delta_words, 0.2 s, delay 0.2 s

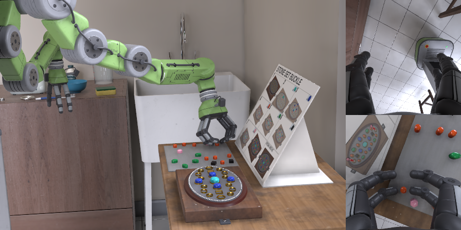R 134 526 1798, 18 91 -38, -90 0 -44, 22, tips 18 -19 131, 18 19 131, -18 19 131, -18 -19 131. L -459 455 2163, 0 100 0, 48 0 -88, 126, tips 18 74 147, 18 -74 147, -18 -74 147, -18 74 147. Base. Camera 541, -1 23 97, 100 4 0

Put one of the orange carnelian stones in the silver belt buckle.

R right 1 down 5 tipaway 0 close 4t500503500i500497500m500498500r500503500 L right 0 tipaway 0 B500500500
